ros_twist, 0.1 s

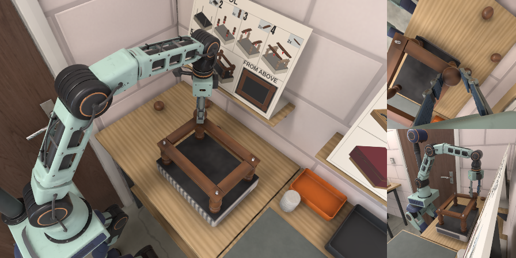R 574 -35 217, -3 1 -100, 67 74 -1, 49. Base. Camera 130 -486 924, 42 46 -79, 73 -68 -1

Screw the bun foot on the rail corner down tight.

twist: {linear: {x: 0.000, y: 0.000, z: 0.000}, angular: {x: -0.02, y: -0.01, z: -2.10}}
gripper: {position: 0.040}
cmd_vel: {linear: {x: 0.000, y: 0.000}, angular: {z: 0.00}}
